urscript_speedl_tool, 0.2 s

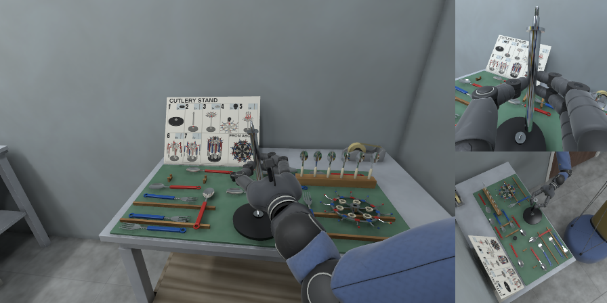R 64 301 522, -13 7 99, 98 -13 14, 11, tips 0 -16 176, 15 17 178, -15 17 178. Base. Camera 504, -2 44 90, 100 5 0

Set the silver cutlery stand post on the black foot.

speedl(in_tool([-0.062, 0.017, -0.026, -0.06, 0.18, 0.50]), a=5)
rq_move(255)
set_thumb([0.000, 0.000, 0.000])
set_index([0.000, 0.000, 0.000])
set_middle([0.000, 0.000, 0.000])
set_base([0.000, 0.000, 0.00])
